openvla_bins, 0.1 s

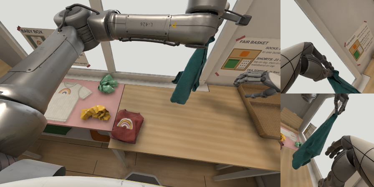R 468 -19 564, -44 23 87, -65 -75 -13, 69, tips 12 8 134, 25 94 135, 7 94 135, -12 94 131. L 256 -219 455, 22 33 92, -54 82 -17, 0, tips 18 -46 135, 27 -57 137, 3 -51 133, -11 -50 131. Base. Head 9 52. Camera 1605, 0 -62 -79

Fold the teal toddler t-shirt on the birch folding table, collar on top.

128 128 129 127 128 133 139 128 128 128 128 125 128 128 125 128 128 125 128 129 128 129 128 126 126 0 128 128 128 128 128 128 128 128 128 128 128 128 128 128 128 128 128
